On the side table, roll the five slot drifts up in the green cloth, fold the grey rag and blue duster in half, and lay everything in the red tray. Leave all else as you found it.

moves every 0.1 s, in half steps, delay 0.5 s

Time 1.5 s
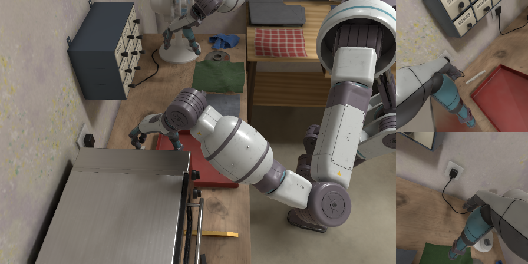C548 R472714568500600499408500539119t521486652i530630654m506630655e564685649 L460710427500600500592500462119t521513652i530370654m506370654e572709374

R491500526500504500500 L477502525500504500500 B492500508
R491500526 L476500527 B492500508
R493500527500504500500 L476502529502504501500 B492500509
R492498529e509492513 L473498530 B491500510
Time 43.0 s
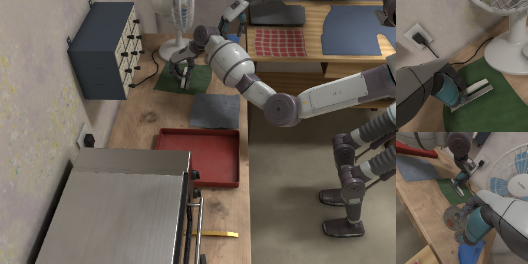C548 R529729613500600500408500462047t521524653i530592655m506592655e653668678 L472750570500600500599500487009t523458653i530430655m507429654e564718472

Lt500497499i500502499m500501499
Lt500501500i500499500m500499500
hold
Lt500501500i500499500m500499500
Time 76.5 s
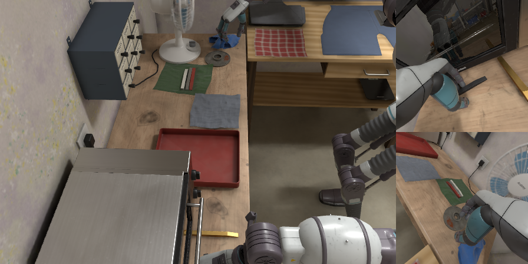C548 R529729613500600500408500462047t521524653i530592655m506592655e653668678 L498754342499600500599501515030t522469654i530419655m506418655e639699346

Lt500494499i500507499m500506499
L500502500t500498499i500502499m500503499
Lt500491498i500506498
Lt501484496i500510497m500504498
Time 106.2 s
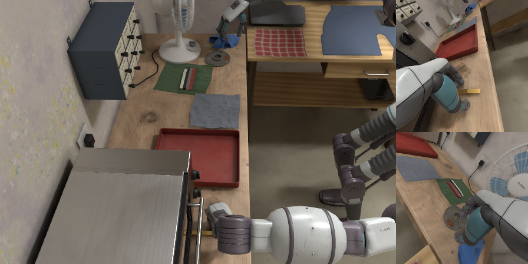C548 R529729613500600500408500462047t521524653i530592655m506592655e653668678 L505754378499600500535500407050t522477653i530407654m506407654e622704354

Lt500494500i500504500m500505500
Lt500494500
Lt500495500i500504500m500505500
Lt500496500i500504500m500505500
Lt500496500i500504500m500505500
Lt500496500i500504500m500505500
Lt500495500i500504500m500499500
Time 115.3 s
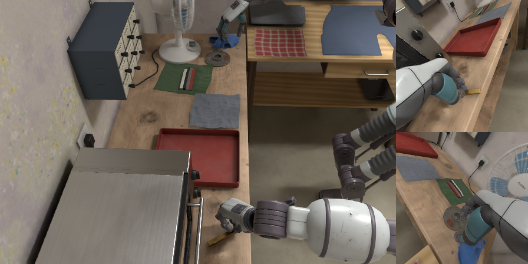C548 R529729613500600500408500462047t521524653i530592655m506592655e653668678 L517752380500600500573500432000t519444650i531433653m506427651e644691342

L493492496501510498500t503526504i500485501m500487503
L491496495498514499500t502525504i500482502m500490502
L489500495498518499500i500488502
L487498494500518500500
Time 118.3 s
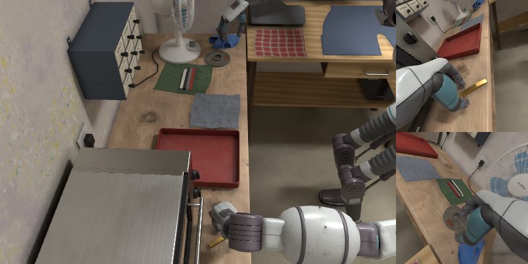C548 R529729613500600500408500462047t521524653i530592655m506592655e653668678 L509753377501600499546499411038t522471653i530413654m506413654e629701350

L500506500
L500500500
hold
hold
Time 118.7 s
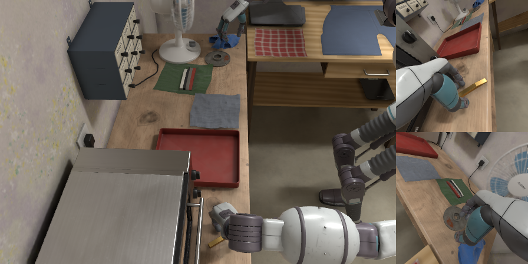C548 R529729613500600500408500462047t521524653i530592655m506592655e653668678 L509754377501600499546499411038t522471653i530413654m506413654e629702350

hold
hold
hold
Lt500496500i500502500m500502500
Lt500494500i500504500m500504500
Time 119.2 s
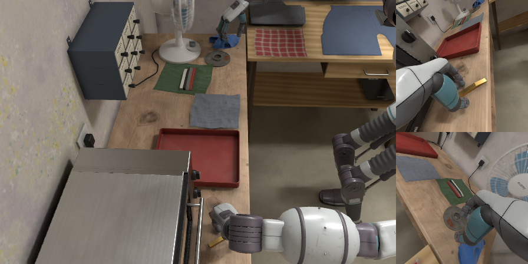C548 R529729613500600500408500462047t521524653i530592655m506592655e653668678 L510754377501600499546499411038t522471653i530414654m506413654e629702350

Li500504500m500504500
Lt500495500i500504500m500504500
Lt500496500i500504500m500504500
Lt500496500i500504500m500504500
Lt499496500i500505500m500504500
Lt499496500i500505500m500504500
Lt500495500i500505500m500504500
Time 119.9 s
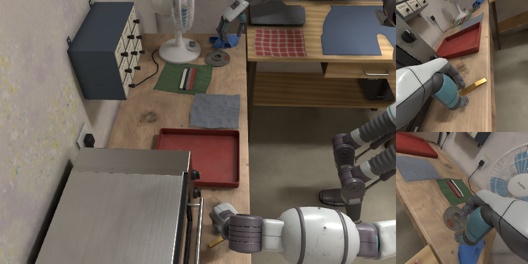C548 R529729613500600500408500462047t521524653i530592655m506592655e653668678 L510754377501600499546499411027t522465653i530418654m506418654e629702350

Lt500495500i500505500m500505500
Lt500495500i500505500m500505500
Lt500500499i500500499m500505500
Lt501494498i500504498m500501499
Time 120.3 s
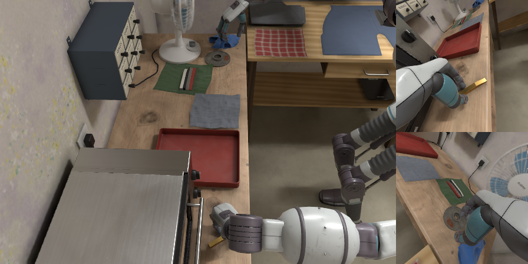C548 R529729613500600500408500462047t521524653i530592655m506592655e653668678 L510754377501600499546499411017t521460653i530423655m506423654e629702350

Lt501487496i500508497m500502498
Lt502480494i499511497m500503498
Li499511497m500504498
Lm500505498
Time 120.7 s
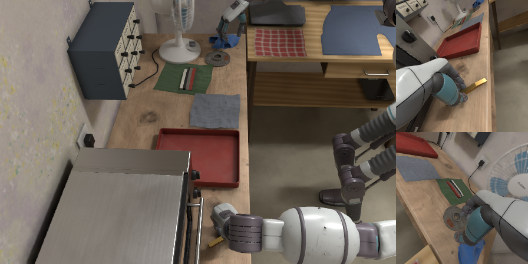C548 R529729613500600500408500462047t521524653i530592655m506592655e653668678 L510754377500600499546499411011t521458654i530426655m506427655e629702350

Li500511496
hold
Lm501505498
hold
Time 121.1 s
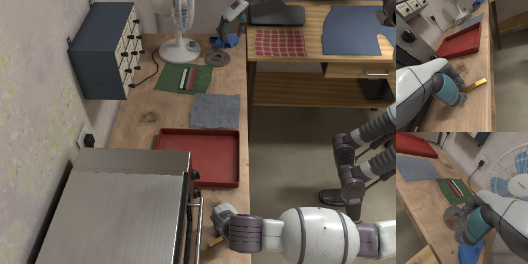C548 R529729612500600500408500462047t521524653i530592655m506592655e653668678 L510754377501600499546499411009t521456653i530427654m506427654e629702350

hold
hold
hold
hold
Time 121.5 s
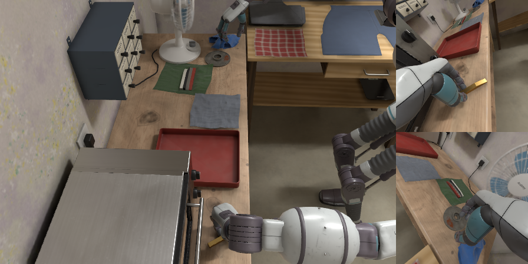C548 R529729613500600500408500462047t521524653i530592655m506592655e653668678 L510754377501600499546499411009t521456653i530427654m506427654e629702350

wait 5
L502488501500498500500
L505472504500496500500
L512454509499492502500
L519444522501488502500
L532440544502482501500
L538446566500476500500
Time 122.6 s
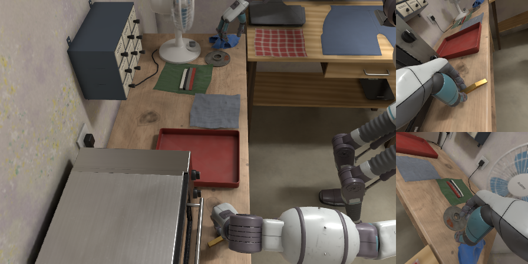C548 R529729613500600500408500462047t521524653i530592655m506592655e653668678 L510754377501600499546499411009t521456653i530427654m506427654e629701350

L536456582500474500500
L530464589502474501500
L516474593502478501500
L505482597502480501500
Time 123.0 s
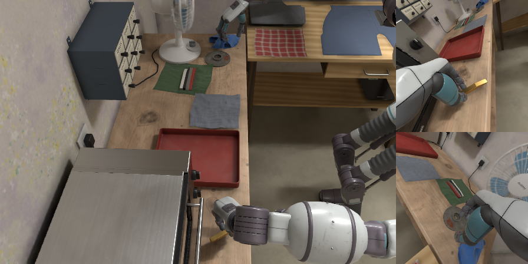C548 R529729612500600500408500462047t521524653i530592655m506592655e653668678 L512745380500600500553500415009t521456653i530427654m506427654e636695346

L496490600502482501500
L492494599500484500500
L487498600500486500500
L485498600502486501500
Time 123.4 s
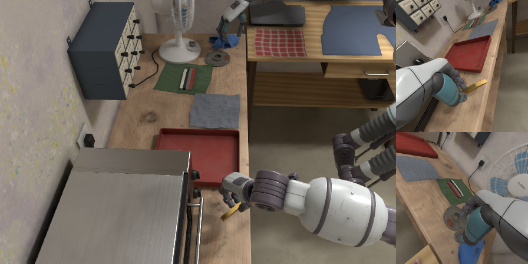C548 R529729613500600500408500462047t521524653i530592655m506592655e653668678 L520736397500600499568499426009t521456653i530427654m506427654e642687342

L485498600502486501500
L486498598500486500500
L487498600500486500500
L485498600499484502500
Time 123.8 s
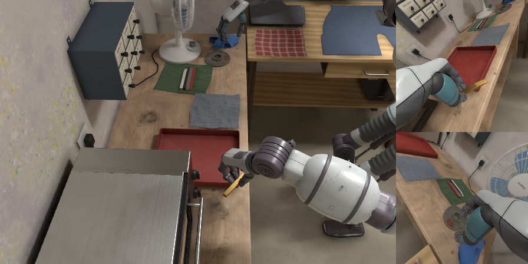C548 R529729612500600500408500462047t521524653i530592655m506592655e653668678 L519734418500600499577499436009t521456653i530427654m506427654e634696346

L485498600499484502500
L485498600499486502500
L485498600500486500500
L485498600500486500500
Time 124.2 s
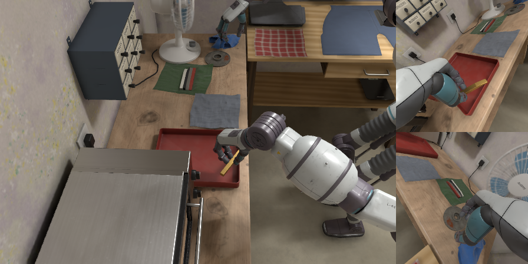C548 R529729612500600500408500462047t521524653i530592655m506592655e653668678 L516733439501600500583499444009t521456653i530427654m506427654e621708357

L483500599500486500500
L481500599499486502500t504482494
L478500598499486502500
L478500598499486502500
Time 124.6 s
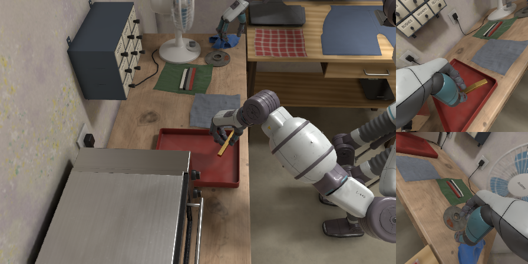C548 R529729613500600500408500462047t521524653i530592655m506592655e653668678 L513733461500600500589500454009t521456653i530427654m506427654e608719371

L476502597500488500500
L474502596500490500500
L472504596499490502500e450506586
L470504595499492502500
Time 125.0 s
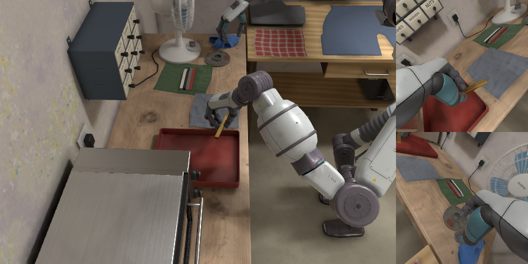C548 R529729613500600500408500462047t521524653i530592655m506592655e653668678 L510733482500600500593500463009t521456653i530427654m506427654e594726389

L468504595499494502500
L466504594501494502500
L464504594501494502500
L465506592502494501500
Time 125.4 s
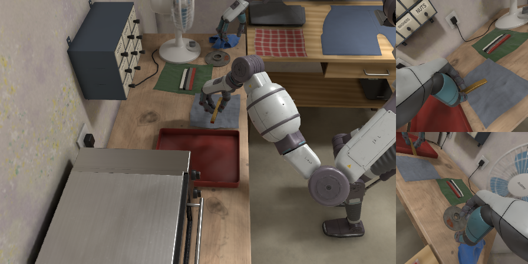C548 R529729613500600500408500462047t521524653i530592655m506592655e653668678 L504734502501600500596499472009t522456653i530427654m506427654e583729408

L463506591500494500500e469486585
L461508591499494502500e469482583
L458506592501494502500e473480584
L460508593501494502500
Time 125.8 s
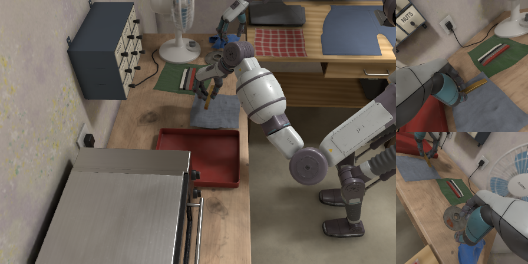C548 R529729613500600500408500462047t521524653i530592655m506592655e653668678 L498735523500600500597500477009t522456653i530427654m506427654e575729428

L461506591501494502500
L463510589501494502500
L467516576
L472522559499496502500
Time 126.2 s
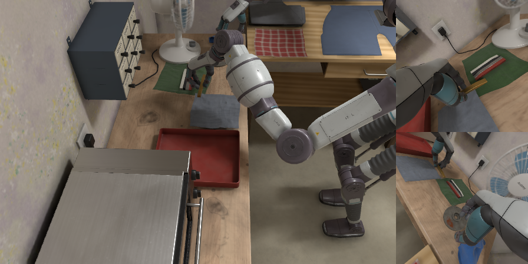C548 R529729613500600500408500462047t521524653i530592655m506592655e653668678 L490736542501600499598499481009t522456653i530427654m506427654e568725446

L480528534
L489528516e501500511
L495518503
hold
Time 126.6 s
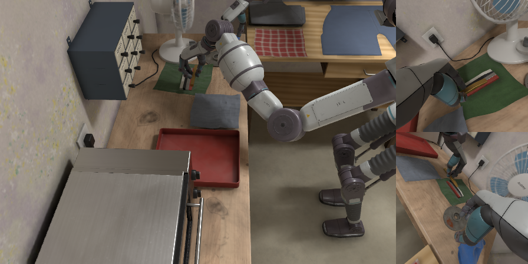C548 R529729613500600500408500462047t521524653i530592655m506592655e653668678 L483738562501600500599499486009t522456653i530427654m506427654e565720465

hold
L500498500502500501500
L500500500
L498510499
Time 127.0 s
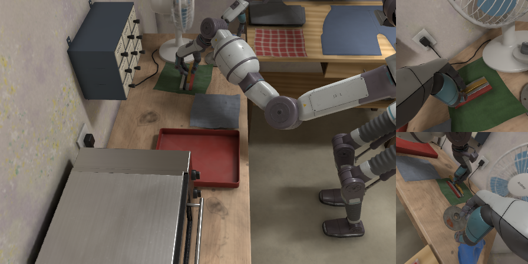C548 R529729613500600500408500462047t521524653i530592655m506592655e653668678 L479744569501600499599499487009t522456653i530427654m506427654e565719470

L498518501
L498520501502500501500
L498514501
hold
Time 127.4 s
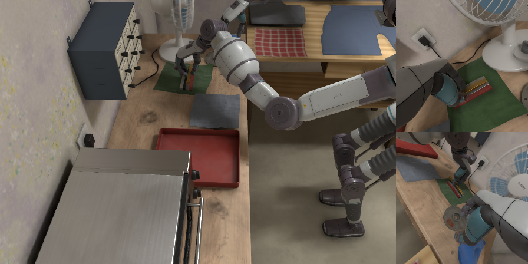C548 R529729613500600500408500462047t521524653i530592655m506592655e653668678 L479744569500600500599500487009t522456653i530427654m506427654e565720470

hold
hold
L502500501500502500500
L502502499498504499500t502482494m500506497
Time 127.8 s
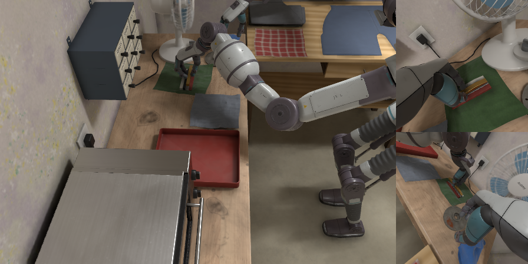C548 R529729613500600500408500462047t521524653i530592655m506592655e653668678 L478747569500600501599500487009t522456653i530427654m506427654e566721470

L504502499
L502500499498502499500
L502502501500502500500
hold
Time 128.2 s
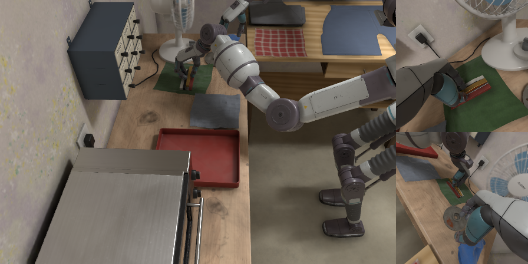C548 R529729613500600500408500462047t521524653i530592655m506592655e653668678 L478748569500600501599500486009t522456653i530427654m506427654e566721470

L502502501
L500502500
hold
L500502500
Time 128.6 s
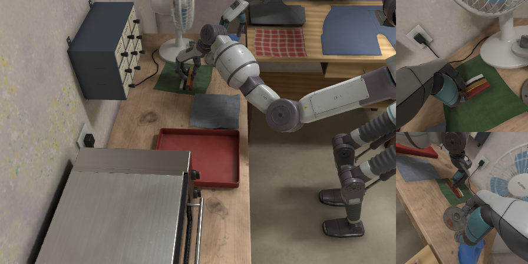C548 R529729613500600500408500462047t521524653i530592655m506592655e653668678 L479748569500600500599500484009t521456653i530427654m506427654e566722469

L500504500
L500504500
L500500500t502482494i499511496m500504498
hold
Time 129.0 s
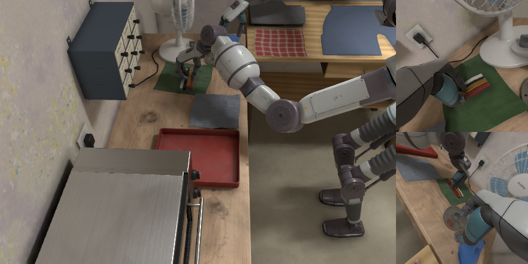C548 R529729613500600500408500462047t521524653i530592655m506592655e653668678 L479749569500600500599500484009t521456653i530427654m506427654e567722469

hold
hold
hold
hold
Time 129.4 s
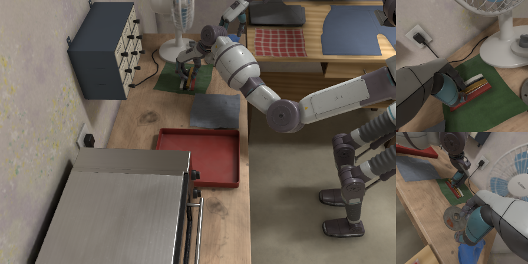C548 R529729613500600500408500462047t521524653i530592655m506592655e653668678 L479749569500600500599500484009t521456653i530428654m506427654e567722469

Lt501490497i500506498m500503499
Lt500499500i500501500m500501500
Lt500501500i500499500m500499500
hold
Lt500500499i500499500m500498500
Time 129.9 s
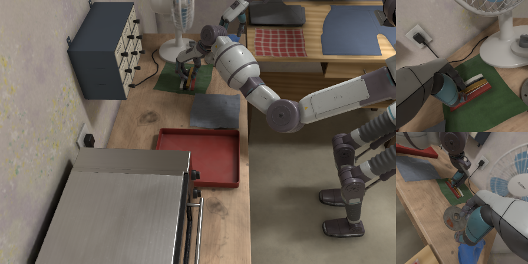C548 R529729613500600500408500462047t521524653i530592655m506592655e653668678 L479749569500600500599500484009t521456653i529427654m506427654e567722469

Lt500501500i500499500
Lt500504500i500495500m500496500
Lt501508500i500492500m500494500
Lt501506500i500494500m500496500
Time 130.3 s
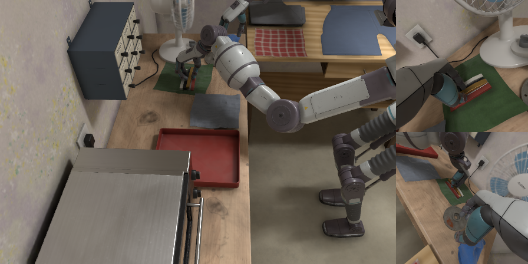C548 R529729613500600500408500462047t521524653i530592655m506592655e653668678 L479749569500600500599500484012t520458654i529426654m506426654e567722469

Lt501503500i500498500
hold
hold
hold
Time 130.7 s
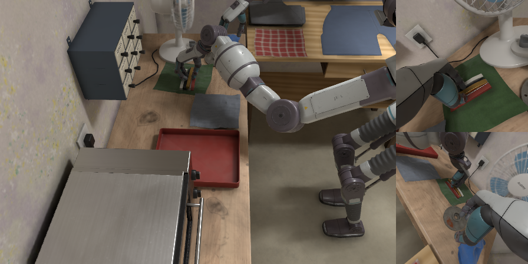C548 R529729613500600500408500462047t521524653i530592655m506592655e653668678 L479749569500600500599500484018t520460653i529423654m505423654e567722469

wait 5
R495502495t500503500i500497500m500496500 L501494498t500502500i500498500m500498500
R491504489t500505500i500495500m500494500 L501490498500502500500
R484508483500502500500 L501484498
R479510480500504500500t500504500i500495500m500496500 L503480497500502500500
R472512472500504500500t500499500i500499500m500499500 L508476494500504500500
